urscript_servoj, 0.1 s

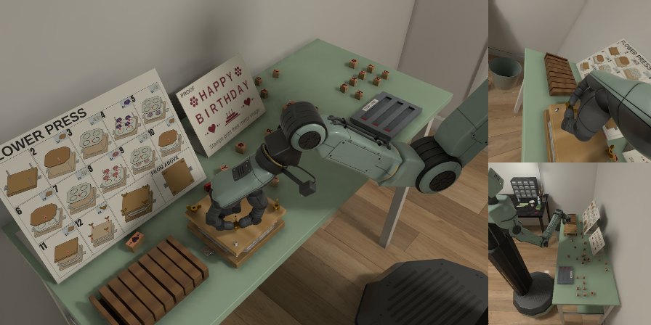R joints -69 28 98 -2 -87 4, 303 615 95, 0 3 -100, 43 90 3, 2, tips 22 41 129, 24 69 131, 8 54 76, -14 51 68. Torso joints 581. Base. Camera -182 921 823, 60 -41 -69, -57 -82 -1
servoj([-1.2017, 0.4826, 1.7093, -0.0328, -1.5154, 0.0686])
rq_move(252)
set_thumb([0.022, 0.041, 0.129])
set_index([0.024, 0.069, 0.131])
set_middle([0.008, 0.054, 0.076])
set_ring([-0.014, 0.051, 0.068])
set_torso([0.581])
set_base([0.000, 0.000, 0.0000])

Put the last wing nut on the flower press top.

servoj([-1.2145, 0.4682, 1.6854, -0.0528, -1.4685, 0.1065])
rq_move(255)
set_thumb([0.022, 0.048, 0.126])
set_index([0.025, 0.062, 0.127])
set_ring([-0.014, 0.051, 0.067])
set_base([0.000, 0.000, 0.0004])
